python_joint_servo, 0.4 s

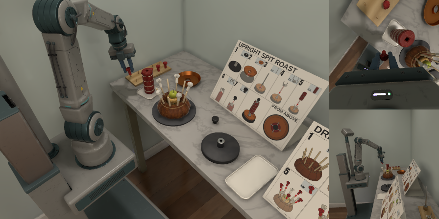R joints -32 3 -1 119 -9 55 -5, 402 175 164, 10 -9 -99, 66 -74 13, 24. Torso joints 454. Base. Camera -141 -687 786, 49 56 -67, 71 -70 -7
arm.servo_j([-0.557, 0.054, -0.010, 2.084, -0.156, 0.965, -0.095])
arm.gripper.move(0.024)
torso.move(0.454)
base.move(0.000, 0.000, 0.000)

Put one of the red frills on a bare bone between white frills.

arm.servo_j([-0.484, -0.160, -0.074, 2.233, -0.276, 0.986, -0.168])
arm.gripper.move(0.020)
